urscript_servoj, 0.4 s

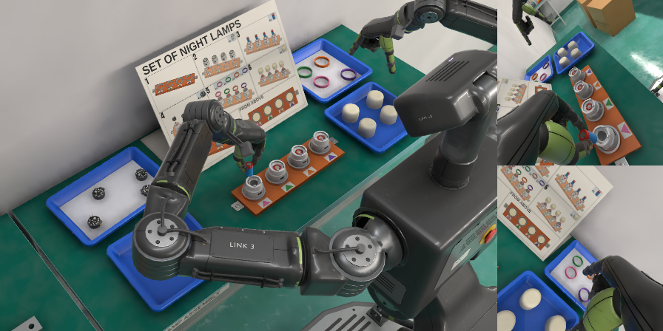R joints 104 77 -80 120 84 -78 34, 432 -309 171, -1 0 -100, 98 18 -1, 72, tips 15 -12 123, 15 106 124, 6 43 74, -10 40 66, -21 39 60. L joints 104 52 -95 108 122 -62 -37, 410 119 115, -1 1 -100, -2 100 1, 6, tips 15 -32 124, 16 -59 125, 7 -45 62, -10 -42 57, -22 -41 51. Torso joints 289. Base. Camera -256 712 1106, 50 -44 -75, -66 -75 0
servoj([1.8095, 1.3526, -1.3997, 2.0997, 1.4686, -1.3564, 0.5963]) # right
rq_move(64) # right
set_thumb([0.015, -0.012, 0.123]) # right
set_index([0.015, 0.106, 0.124]) # right
set_middle([0.006, 0.043, 0.074]) # right
set_ring([-0.010, 0.040, 0.066]) # right
set_little([-0.021, 0.039, 0.060]) # right
servoj([1.8119, 0.9032, -1.6666, 1.8912, 2.1227, -1.0887, -0.6511]) # left
rq_move(239) # left
set_thumb([0.015, -0.032, 0.124]) # left
set_index([0.016, -0.059, 0.125]) # left
set_middle([0.007, -0.045, 0.062]) # left
set_ring([-0.010, -0.042, 0.057]) # left
set_little([-0.022, -0.041, 0.051]) # left
set_torso([0.289])
set_base([0.000, 0.000, 0.0000])

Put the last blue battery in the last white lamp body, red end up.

rq_move(65) # right
set_index([0.016, 0.106, 0.124]) # right
set_little([-0.021, 0.038, 0.060]) # right
servoj([1.8043, 0.8983, -1.6867, 1.9223, 2.1030, -1.0471, -0.6288]) # left
rq_move(255) # left
set_thumb([0.017, -0.042, 0.122]) # left
set_index([0.017, -0.049, 0.122]) # left
set_middle([0.007, -0.045, 0.063]) # left
set_ring([-0.010, -0.042, 0.056]) # left
set_little([-0.021, -0.041, 0.051]) # left
set_base([0.000, 0.000, -0.0001])
